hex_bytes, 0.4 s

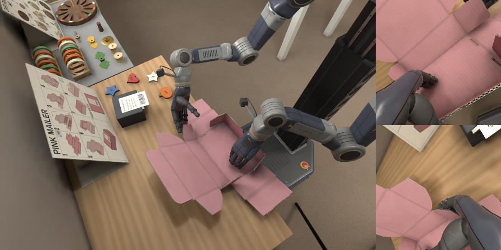R -34 726 414, 46 21 -86, -57 82 -10, 96, tips 15 -12 123, 21 106 124, 4 107 125, -13 108 121, -28 105 102. L 176 798 329, 25 96 15, 79 -29 54, 96, tips 15 8 123, 21 -105 124, 4 -106 125, -12 -107 121, -28 -104 102. Base. Camera 832, -4 87 48, 100 5 0

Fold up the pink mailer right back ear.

7AF6AC9A583A7B66900008008008008008008008008008008008008008008008007FF805800800800800000800800800800800800800800800800800800800800800800800800
